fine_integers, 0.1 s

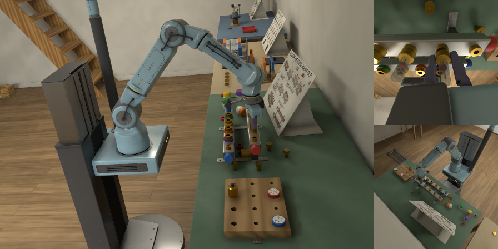R 588 -83 961, 1 0 -100, 20 -98 0, 26. Base. Camera 538 -1336 1591, -15 89 -44, 99 11 -11
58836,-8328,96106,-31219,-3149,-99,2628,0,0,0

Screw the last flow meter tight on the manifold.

59297,-8402,95906,-31059,4222,183,0,-2,3,0
